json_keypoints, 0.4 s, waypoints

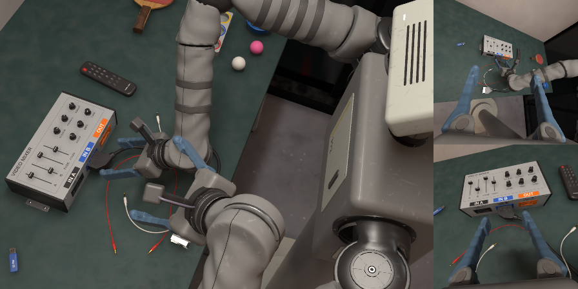R 567 -30 88, 74 -10 -66, -14 -99 0, 77. L 400 159 433, 57 -49 -66, -29 -87 39, 124. Camera 295 514 1201, 3 -50 -86, -97 -21 8
{"right": {"points": [477.8, -17.6, 167.0, 573.8, 18.3, 87.8, 560.1, -78.1, 87.4]}, "left": {"points": [330.8, 217.8, 512.3, 378.5, 96.4, 461.7, 420.6, 222.0, 405.1]}}

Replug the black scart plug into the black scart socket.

{"right": {"points": [525.0, -23.2, 126.9, 620.7, 10.6, 47.4, 607.1, -82.9, 47.3]}, "left": {"points": [330.8, 217.8, 512.3, 378.6, 96.4, 461.6, 420.7, 222.0, 405.1]}}
